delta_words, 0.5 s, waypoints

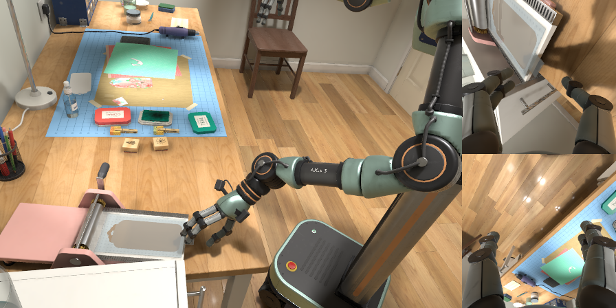R 217 431 1359, 0 100 0, -58 0 -82, 126, tips 0 -75 146, 12 74 147, -12 74 147. L 20 688 481, -61 70 -36, 61 71 35, 77, tips 0 46 146, 12 -48 146, -12 -48 146. Camera 1508, 9 65 76, 99 -13 0

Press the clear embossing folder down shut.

R right 1 tipaway 0 L right 54 up 80 tipnear 5 ccw 1 tipleft 3 open 3t500503500m500499500
